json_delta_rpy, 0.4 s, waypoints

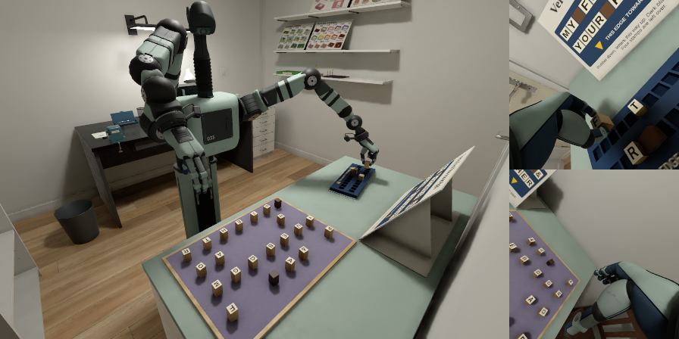R 482 -289 304, 0 0 -100, 100 0 0, 81, tips 13 -10 103, 18 89 104, 3 90 105, -11 90 102. L 515 568 82, 0 0 -100, -98 -20 0, 7, tips 14 -26 104, 14 -53 105, 5 -38 53, -8 -36 47. Base. Camera 924 -499 561, -67 59 -45, 66 75 -1

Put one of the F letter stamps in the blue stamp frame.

{"right": {"position": {"x": 0.5, "y": -2.6, "z": -1.0}, "rotation": {"roll": 0.2, "pitch": 0.0, "yaw": 0.0}}, "left": {"position": {"x": 0.1, "y": -4.0, "z": -1.8}, "rotation": {"roll": 0.3, "pitch": 0.1, "yaw": -0.9}, "grip": 0.00, "thumb": {"thumb_x": 2.0, "thumb_y": -15.8, "thumb_z": -5.1}, "index": {"index_x": 0.9, "index_y": 13.5, "index_z": -5.1}, "middle": {"middle_x": 0.0, "middle_y": 0.0, "middle_z": -0.1}, "ring": {"ring_x": 0.1, "ring_y": 1.3, "ring_z": 1.2}}, "base": {"forward": 0.1, "left": 0.0, "turn_left": 0.0}}
